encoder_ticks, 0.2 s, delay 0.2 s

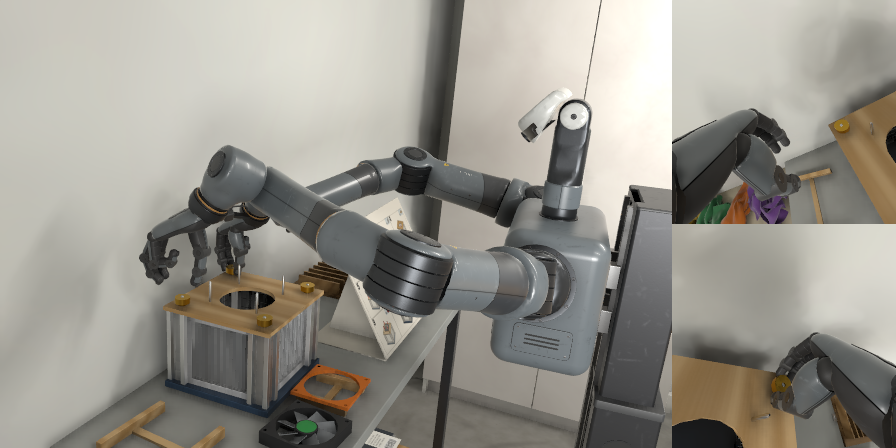R joints 102 23 -90 70 72 -84 99, 693 38 195, -1 1 -100, 87 -50 -1, 21, tips 16 26 123, 25 64 124, 6 64 124, -13 41 58. L joints 87 88 -74 106 79 -68 51, 639 321 283, 0 0 -100, -99 -13 0, 44, tips 17 -17 123, 26 -77 124, 6 -77 125, -13 -40 67. Torso joints 629. Base. Camera 61 1182 697, 32 -90 -29, -94 -35 6
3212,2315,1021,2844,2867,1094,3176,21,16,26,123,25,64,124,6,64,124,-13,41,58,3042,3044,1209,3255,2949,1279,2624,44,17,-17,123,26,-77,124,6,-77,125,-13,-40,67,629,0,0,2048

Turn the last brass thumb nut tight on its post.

3230,2204,1008,2684,2919,987,3289,6,18,38,120,25,59,123,6,58,122,-13,42,56,3042,3045,1209,3255,2950,1280,2623,44,17,-17,123,26,-77,124,6,-77,125,-13,-40,66,629,0,0,2048
